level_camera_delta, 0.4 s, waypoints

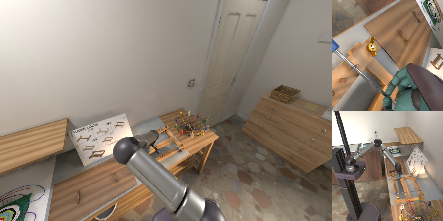R -164 825 499, 4 95 31, -82 21 -53, 0, tips 17 36 106, 19 53 107, 6 45 65, -10 42 58, -22 41 52. Base. Camera 889, 0 60 80, 100 0 0

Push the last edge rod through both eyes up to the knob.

R485500523500500500501t500502499i501497498m500500500r500499501l500500500
